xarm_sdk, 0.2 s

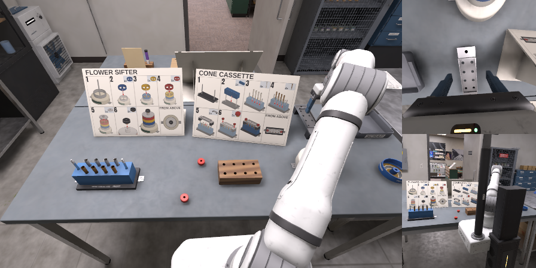R 629 -405 126, -1 1 -100, 5 100 1, 78. Base. Camera 3 145 684, 68 -4 -73, -6 -100 0
arm.set_servo_cartesian([629.1, -404.7, 125.5, 179.7, -0.4, 177.3])
arm.set_gripper_position(604)
base.move(0.0, 0.0, 0.0)

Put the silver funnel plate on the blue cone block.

arm.set_servo_cartesian([663.0, -409.8, 95.2, 179.8, 0.1, 177.2])
